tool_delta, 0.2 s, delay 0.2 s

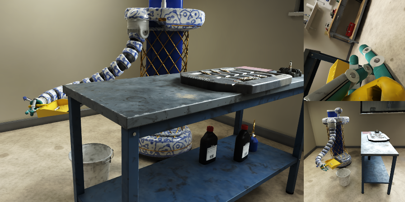R -729 477 1465, -1 3 -100, 9 100 3, 31, tips 0 35 128, 13 12 155, -16 8 155. Camera 1031, 1 26 96, 100 -3 0

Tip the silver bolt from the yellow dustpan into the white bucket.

R504541502499500502502t500503497i500500500m500498500
